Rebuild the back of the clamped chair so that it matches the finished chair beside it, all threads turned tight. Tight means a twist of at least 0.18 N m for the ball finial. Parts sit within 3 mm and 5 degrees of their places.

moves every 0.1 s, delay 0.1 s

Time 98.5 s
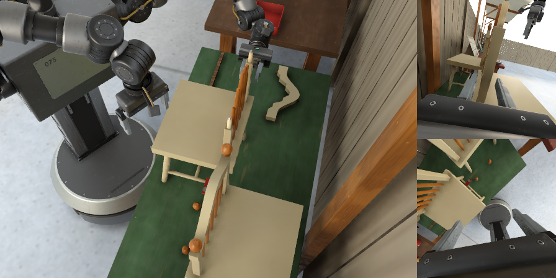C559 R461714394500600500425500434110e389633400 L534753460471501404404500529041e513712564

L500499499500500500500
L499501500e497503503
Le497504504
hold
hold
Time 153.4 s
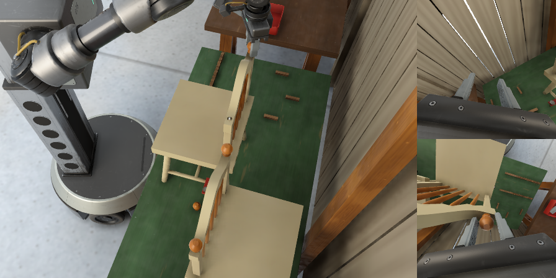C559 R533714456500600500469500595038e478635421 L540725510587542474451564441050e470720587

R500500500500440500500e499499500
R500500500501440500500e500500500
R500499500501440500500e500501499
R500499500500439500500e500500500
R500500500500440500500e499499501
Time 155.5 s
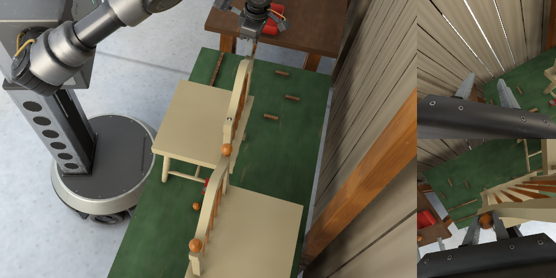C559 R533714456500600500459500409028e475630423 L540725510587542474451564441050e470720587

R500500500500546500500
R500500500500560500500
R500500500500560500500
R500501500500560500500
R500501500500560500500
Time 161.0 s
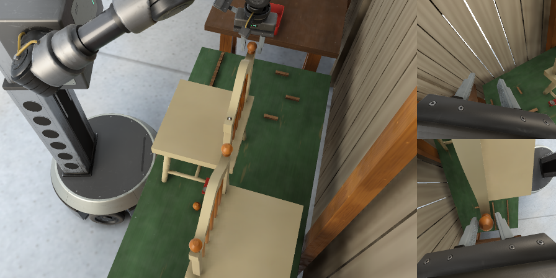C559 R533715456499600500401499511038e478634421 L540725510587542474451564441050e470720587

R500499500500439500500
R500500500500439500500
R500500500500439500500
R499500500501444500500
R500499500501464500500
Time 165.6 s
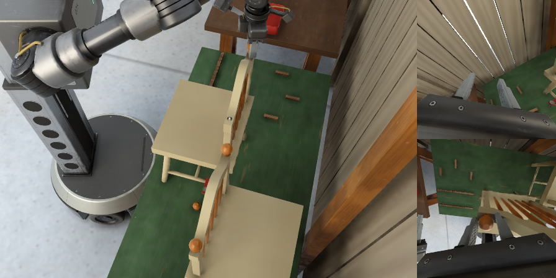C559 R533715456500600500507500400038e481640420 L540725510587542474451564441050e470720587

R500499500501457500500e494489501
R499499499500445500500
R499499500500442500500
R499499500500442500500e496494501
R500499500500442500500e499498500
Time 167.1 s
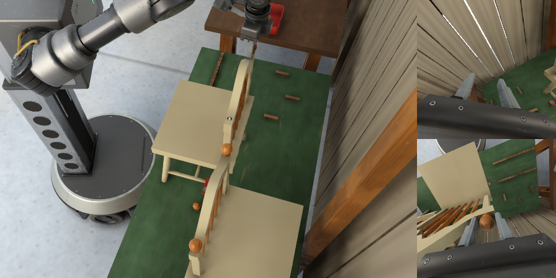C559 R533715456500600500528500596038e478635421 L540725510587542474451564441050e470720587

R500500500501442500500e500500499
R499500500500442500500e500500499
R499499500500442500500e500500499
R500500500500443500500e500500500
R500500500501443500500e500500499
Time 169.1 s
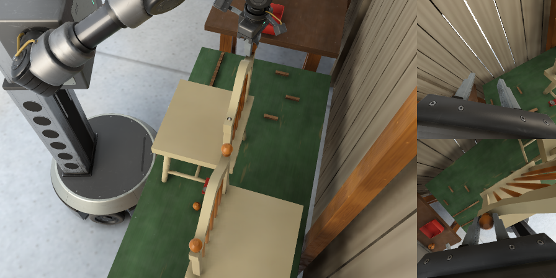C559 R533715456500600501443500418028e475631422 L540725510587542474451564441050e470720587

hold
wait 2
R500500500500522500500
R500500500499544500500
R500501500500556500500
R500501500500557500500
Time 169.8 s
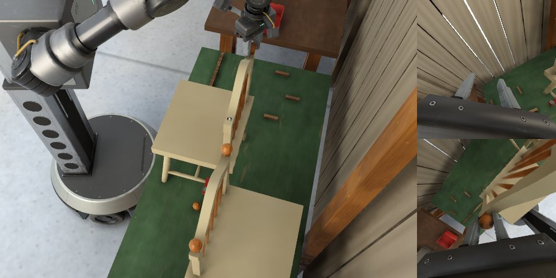C559 R533715456500600500412500453028e477633421 L540725510587542474451564441050e470720587

R500501499500558500500
R500501499500558500500
R500501500500557500500
R500501500500558500500e506509500
R500501500499557501500e501504503
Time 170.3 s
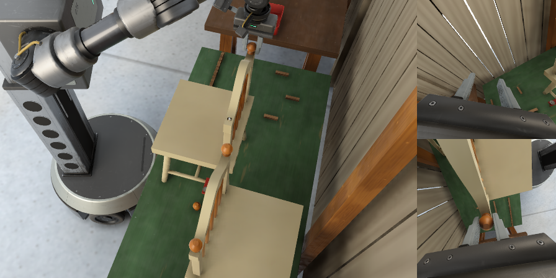C559 R533715456500600501408500540028e480638420 L540725510587542474451564441050e470720587

R500501500500557501500e500500502
R499501500499558500500e499499501
R499501500500558500500e501501498
R500501499500557500500e501502499
R500501499500557500500e501500501
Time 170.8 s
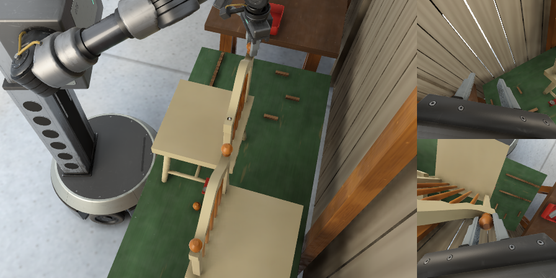C559 R533715456500600501483499598028e480639420 L540725510587542474451564441050e470720587

R500501500499557500500e499499501
R500501500499557500500e500500502
R500501500499558501500e499501502
R500501499500558501500e500501501
R499501499500558501500e501501501
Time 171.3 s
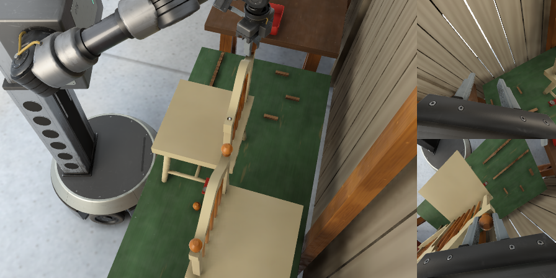C559 R533715456500600501573500568028e480639420 L540725510587542474451564441050e470720587

R499501500499556501500e499501501
R499501500499550501500e499500502
R499501500499543501500e498499502
R499501500500535501500
R499501500500530501500e501502500
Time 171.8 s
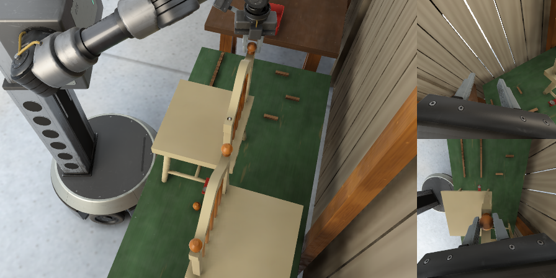C559 R533715456500600500599500490028e480638420 L540725510587542474451564441050e470720587

R500501500500525501500
R499501500500522501500e500500500
R499501500500521500500
R499501500500520500500
R500501500500520501500e499501500
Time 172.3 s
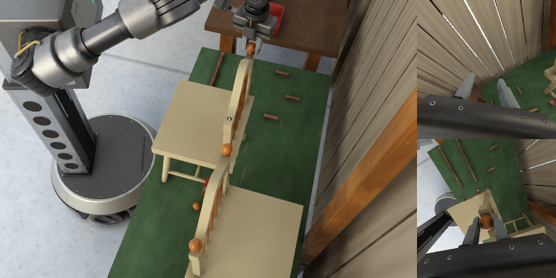C559 R533715456500600500587500450028e480639420 L540725510587542474451564441050e470720587

R500501500500520501500
R500501500500520500500e499499500
R500501500500520500500
R500501499501520500500e501500499
R500501499500519500500
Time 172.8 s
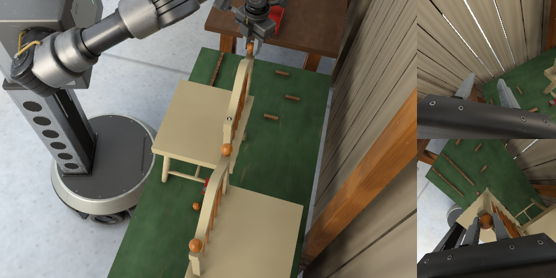C559 R533715456500600500565500424028e480639420 L540725510587542474451564441050e470720587

R500501500500515500500
R500501500500510500500
R500501499500508500500e499499499
R500501499500507500500
R500501499500507500500
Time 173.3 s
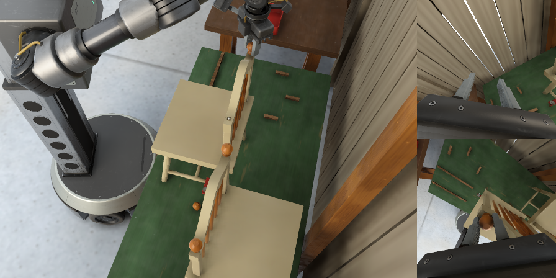C559 R533715456500600500547500412028e481639420 L540725510587542474451564441050e470720587

R500500500500498500500
hold
hold
hold
hold
R500500499500506500500
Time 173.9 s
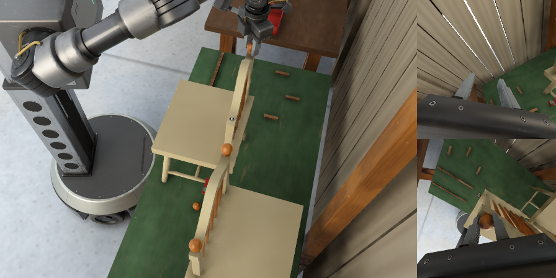C559 R533715456500600500548500412028e480639420 L540725510587542474451564441050e470720587

R500500499500513500500e499498500
R500500499500516500500
R499500500500516500500
R500500499500514500500
R500500499500512500500
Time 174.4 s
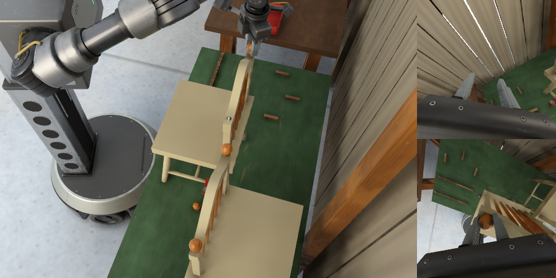C559 R533715456500600500531500405028e480639420 L540725510587542474451564441050e470720587

R500500499500508500500
hold
hold
R500500499500501500522
hold
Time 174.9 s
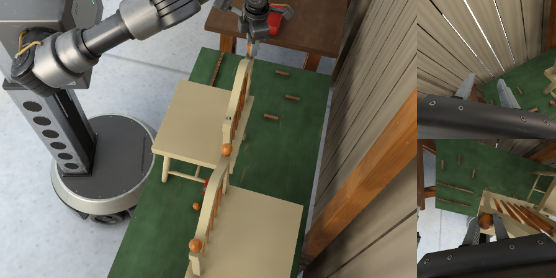C559 R533715456500600500521500402028e481640420 L540725510587542474451564441050e470720587

hold
hold
hold
hold
R499498499
R499484499e491486504
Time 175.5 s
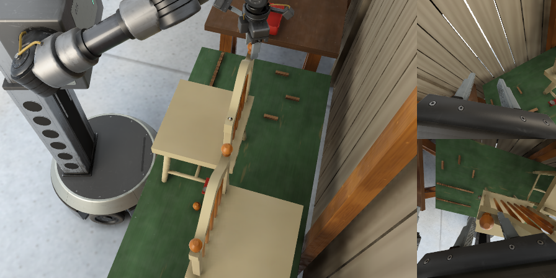C559 R533715456500600500520500402050e481640420 L540725510587542474451564441050e470720587

R496468497500499500500e484475504
R485460489501497498500
R472466478501496497500
R463480467502495497500
R459493461502494498500
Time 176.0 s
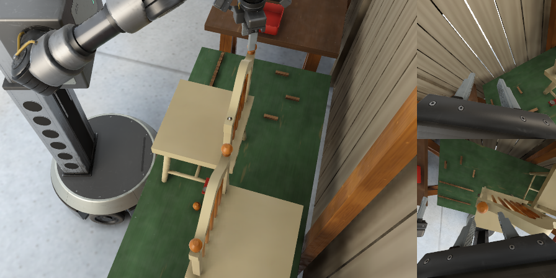C559 R527702452502600501523500403050e475629413 L540725511587542474451564441050e470720587

R458503461502494498500e483491432
R459508462501495498500e481496437
R460514462501495498500e482503439
R463519460501495498500e483510442
R467526460502494498500e484516446
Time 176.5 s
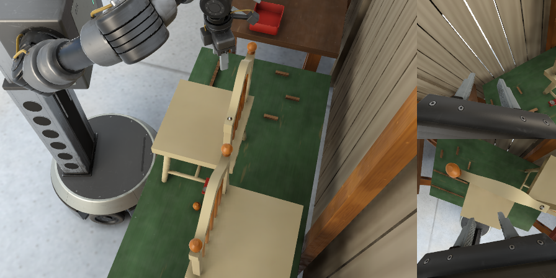C559 R505704431508600504533501406050e464626374 L540725510587542474451564441050e470720587

R471532461502494498500e485520449
R475537462502495498500
R479540464501495497500
R484544466501495497500
R487546468501495498500
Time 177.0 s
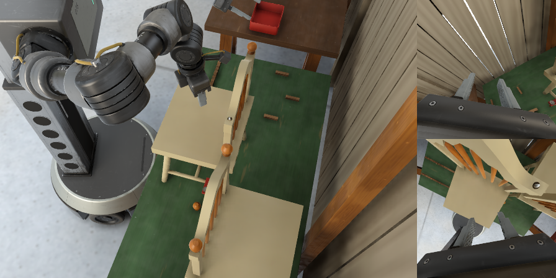C559 R493719414511599507541502409050e459635355 L540725510587542474451564441050e470720587

R489547469501494498500
R490548468501494497500
R490547469502495497500
R489547469502495497500
R489547469501495497500
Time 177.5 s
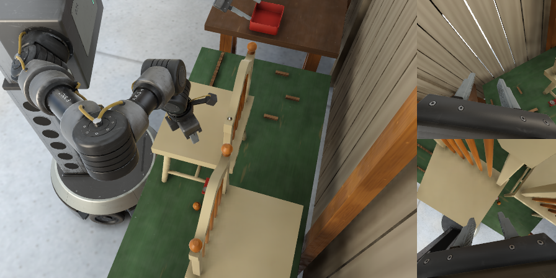C559 R488743398515598511549502413050e453655338 L540725510587542474451564441050e470720587

R490547469501495497500
R490547469501495497500
R490548469502495496500e465544476
R491549471502495496500e465540479
R492551473502495497500
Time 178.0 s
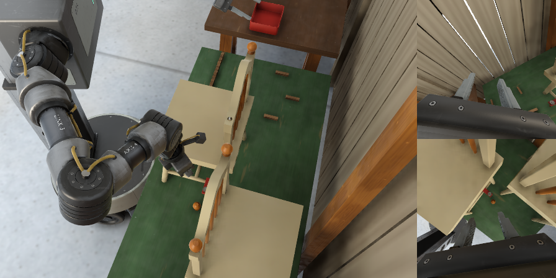C559 R483767383519597515557502418050e440676324 L540725510587542474451564441050e470720587

R496552479501494497500
R500554486501494497500
R504556494501495497500
R508557501502496497500
R511556507
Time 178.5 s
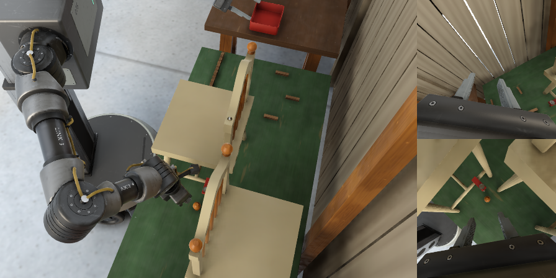C559 R481794373521596519565501424050e434690321 L540725510587542474451564441050e470720587

R513555511
R514553513
R513551514500500499500
R511540512
R508528509
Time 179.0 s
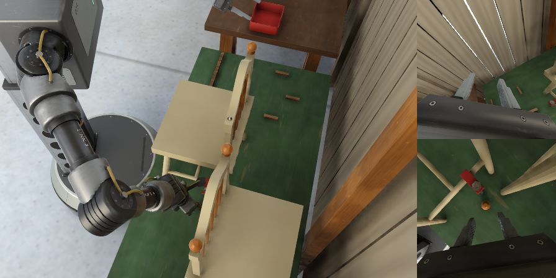C559 R486821377522595520566500425050e446707331 L540725510587542474451564441050e470720587

R505514506
R502505503
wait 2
R500500501
hold
R500502501
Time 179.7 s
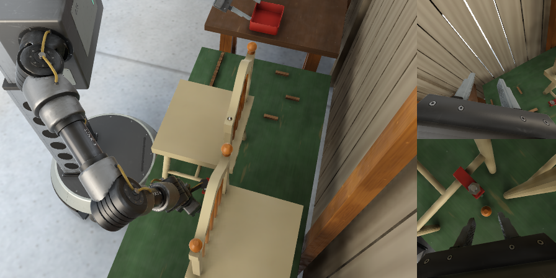C559 R489829379523595520566500425050e449712335 L540725510587542474451564441050e470720587

R503510503
R505520506
R506525507
R506525506
R505519504e509514514
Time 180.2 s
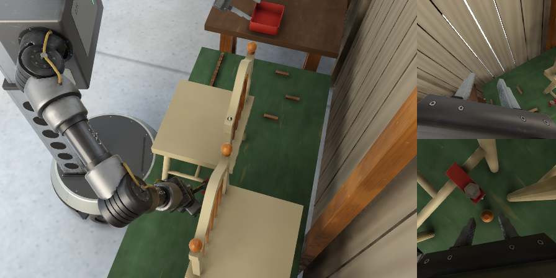C559 R491837381523595521566500425050e452718339 L540725510587542474451564441050e470720587

R504514504
R502507502
R500503501
hold
R500500500500500500460
R500500500500500500460
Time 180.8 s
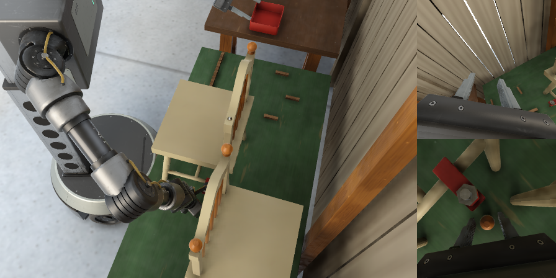C559 R492842383523595521566500425050e454722343 L540725510587542474451564441050e470720587

R500500500500500500460
hold
R500500500500500500465
R500500500
hold
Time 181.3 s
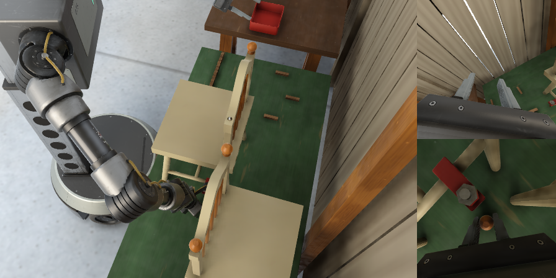C559 R492842383523595521566500425028e454722343 L540725510587542474451564441050e470720587

hold
R500483500
R500465500500498500500
R500449501500496500500
R499445503500493500500e496460481
R500442505500492500500
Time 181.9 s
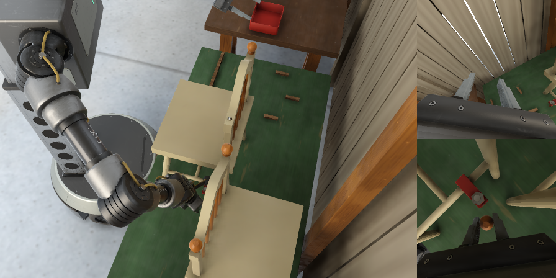C559 R492828383523595521569500427028e453714338 L540725510587542474451564441050e470720587

R500441506500491501500
R500441507500491501500
R500441507501491501500
R499442507501491501500e493467491
R500441507500491500500e494466493
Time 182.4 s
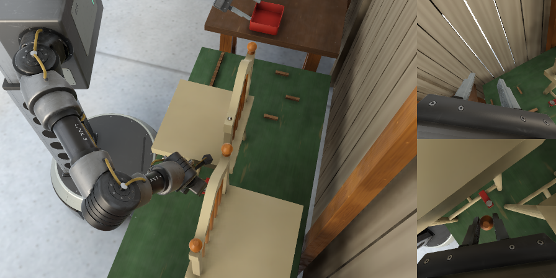C559 R492795386519595525580500440028e448693329 L540725510587542474451564441050e470720587

R500441507500491500500
R500441508500491501500
R500442507500492501500
R500441507500491500500
R499442507500491501500e496470500
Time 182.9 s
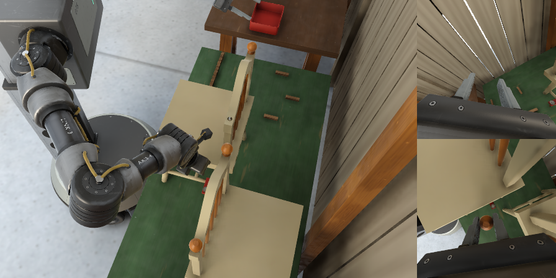C559 R492769389516595527587500451028e445681327 L540725510587542474451564441050e470720587

R500441507500491501500e498468503
R500440507499491501500
R500441507500491500500
R502440508500491500500
R505441508500491501500
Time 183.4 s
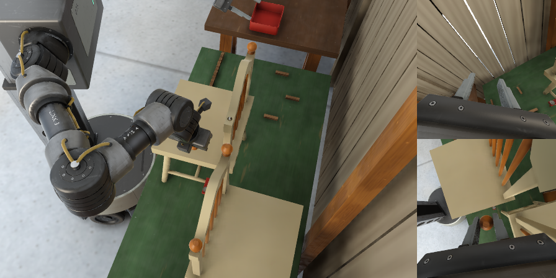C559 R491740392512595529594500465028e443667327 L540725510587542474451564441050e470720587

R511441508500491501500e507467514
R516443508500492501500e507461518
R523447507500492500500e510459523
R531451507500491500500e514458529
R539462505500492500500e519462534
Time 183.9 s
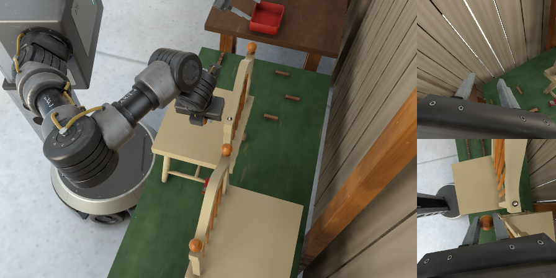C559 R499712396506595531598500479028e445650334 L540725510587542474451564441050e470720587

R543474504500493500500e523471536
R536491503
R523506502
R510510500500500499500
hold
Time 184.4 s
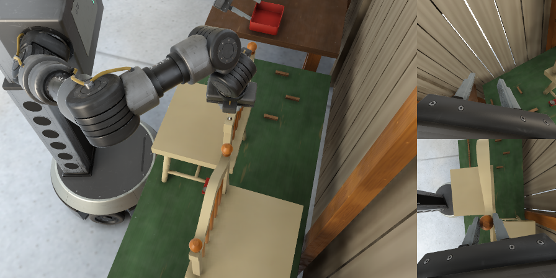C559 R515705398503595531599501487028e455639348 L540725510587542474451564441050e470720587

hold
hold
hold
hold
hold
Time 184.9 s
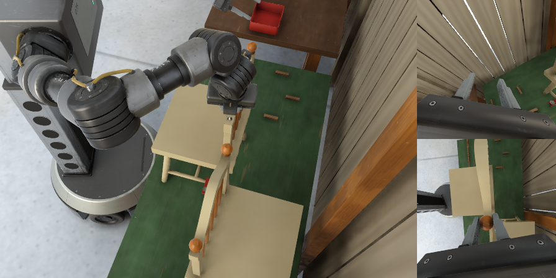C559 R515706397504595531599500487028e455640348 L540725510587542474451564441050e470720587

R500501499
R500503500
R500505500
R500506500
R500506500
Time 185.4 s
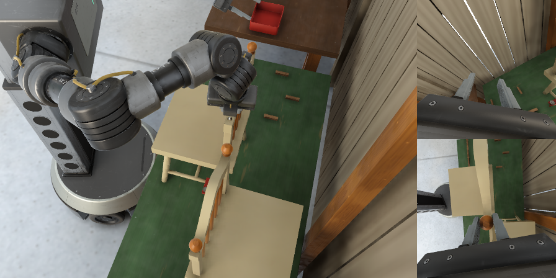C559 R515708397504595531599500487028e456641348 L540725510587542474451564441050e470720587

R499506500
R499506501
R500507500
R500507500
R500506500
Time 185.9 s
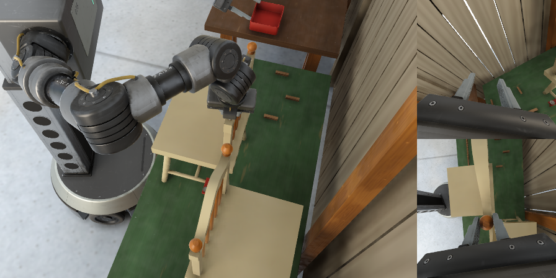C559 R515711397504595531599500487028e456642347 L540725510587542474451564441050e470720587

R500505500
R500504500
R500503500
R500502500
R500502500
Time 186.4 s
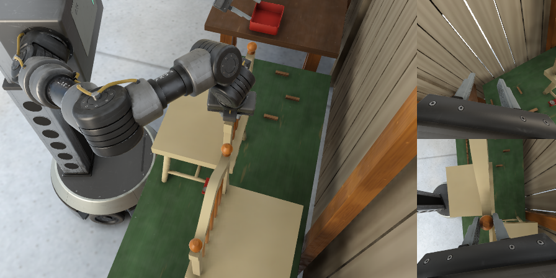C559 R515713397504595531599500487028e457644346 L540725510587542474451564441050e470720587

R499502500
R499502500
R500503500
hold
R500500500
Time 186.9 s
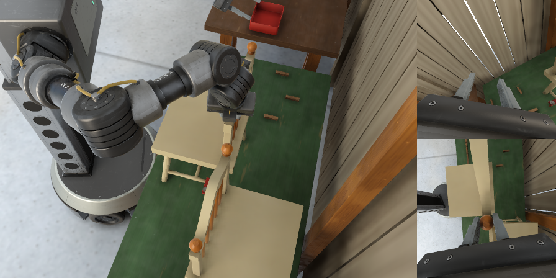C559 R515713397504595531599500487028e457644346 L540725510587542474451564441050e470720587

hold
hold
hold
hold
hold
R500500500500508500500
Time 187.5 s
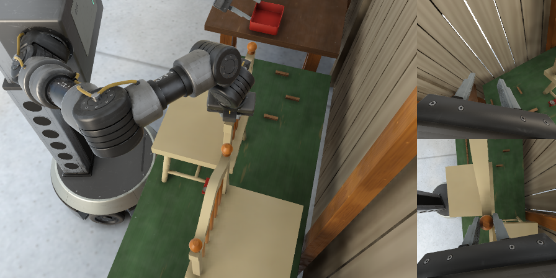C559 R515713397504595531599500487028e457644346 L540725510587542474451564441050e470720587

R501500500500515500500
R500500500500520500500
R500500499500520500500
R500500499500520500500
R501500500500520501500
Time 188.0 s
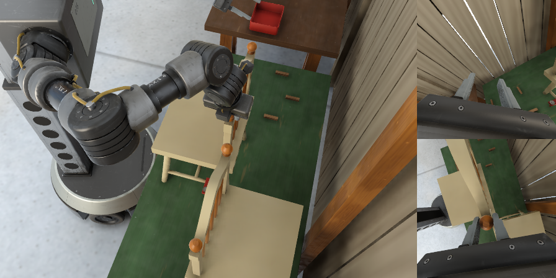C559 R516713397513595529592500461028e455646343 L540725510587542474451564441050e470720587

R501500500500520501500
R500500500500520500500
R500500499500520500500e497498498
R500500499500520500500
R500500499500520500500
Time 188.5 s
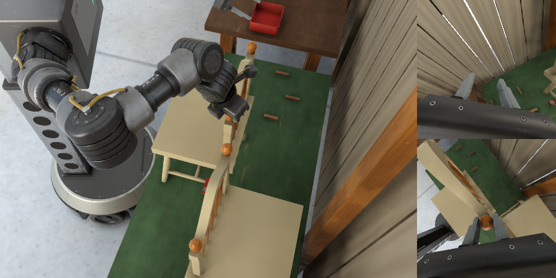C559 R516713397521595523573500432028e454646342 L540725510587542474451564441050e470720587

R500500500500519500510
R500500500500513500500
hold
hold
R500500500500499501500
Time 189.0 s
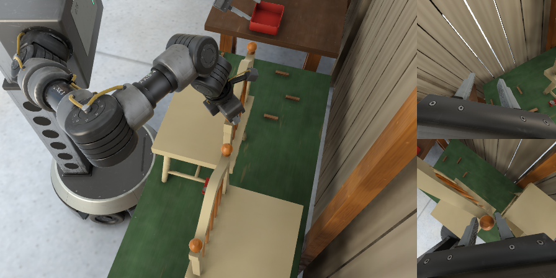C559 R516714397526595517556500417038e454646343 L540725510587542474451564441050e470720587

R499500500497500505500
R499500499494500510500e512482523
R499500500491500512500e515475532
R499500500491500513500
R498500500491500513500e517480536
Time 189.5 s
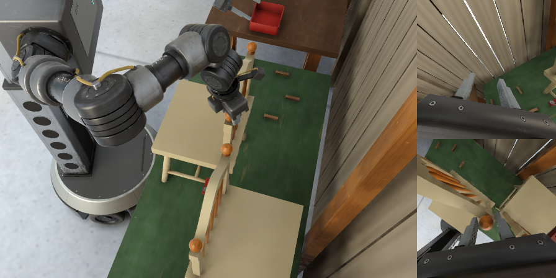C559 R516714397513599509557500418038e458640350 L540725510587542474451564441050e470720587

R498500498492500512500e515481537
R499499498494500507500
hold
hold
R499500499500500500462
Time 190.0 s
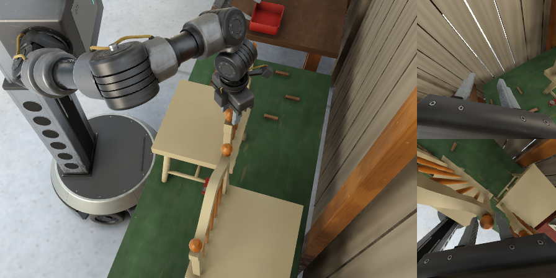C559 R515714396500600500556500417038e463633363 L540725510587542474451564441050e470720587

hold
hold
R500500501
hold
hold
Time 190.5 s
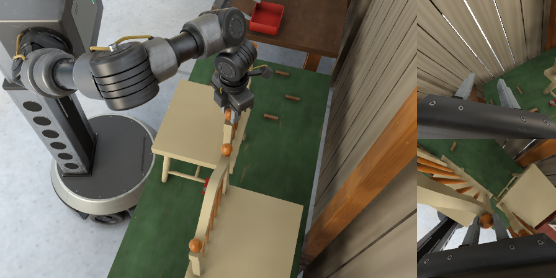C559 R515714396500600500556500417028e464633363 L540725510587542474451564441050e470720587

R500500500500517500500
R500500500500534500500e499497501
R500501500500544500500
R500501500500546500500e500500500
R500501500500546500500
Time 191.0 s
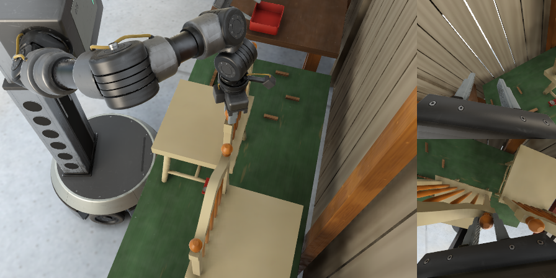C559 R515714396500600500515500401028e464633363 L540725510587542474451564441050e470720587

R500501500500542500510
R500501500500527500500
R500501500500512500500
hold
R500500500500496500500
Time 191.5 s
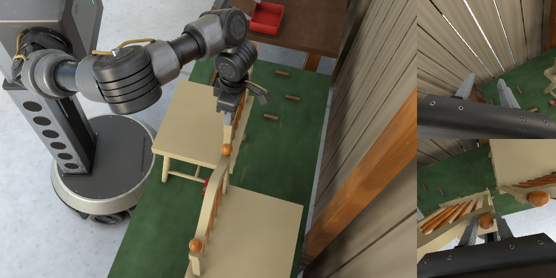C559 R515714396500600500467499406038e465635363 L540725510587542474451564441050e470720587

R500499500500476500500e497495501
R500499500501455500500
R499499500500442500500e495490504
R499500500500441500500
R500499500500440500500
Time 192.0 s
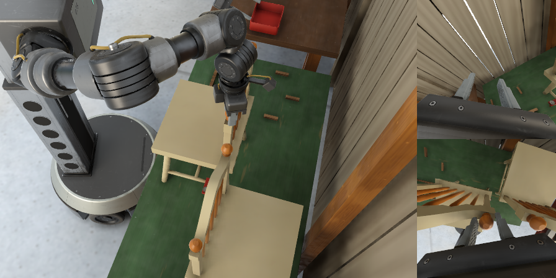C559 R515714396500600500527500404038e464633363 L540725510587542474451564441050e470720587

R500499500500440500500e496491505
R500499500500440500500
R500499500500440500500e499497502
R500500500500439500500
R500500500500440500500e500501499
